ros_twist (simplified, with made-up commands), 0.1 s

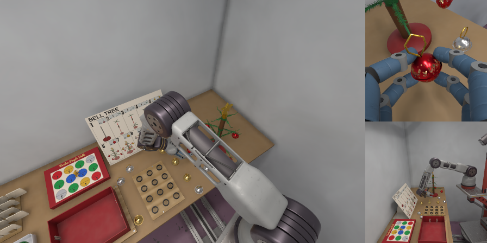R 657 -163 93, -59 -64 -49, -66 73 -17, 19, tips 19 -18 146, 18 17 146, -18 17 145, -18 -17 146. Base. Camera 360 223 939, 43 -46 -78, -73 -68 0

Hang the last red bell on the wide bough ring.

twist: {linear: {x: -0.023, y: -0.052, z: -0.020}, angular: {x: 0.00, y: 0.00, z: 0.00}}
gripper: {position: 0.004}
thumb: {thumb_x: 0.000, thumb_y: 0.000, thumb_z: 0.000}
index: {index_x: 0.000, index_y: 0.000, index_z: 0.000}
middle: {middle_x: 0.000, middle_y: 0.000, middle_z: 0.000}
ring: {ring_x: 0.000, ring_y: 0.000, ring_z: 0.000}
cmd_vel: {linear: {x: 0.000, y: 0.000}, angular: {z: 0.00}}
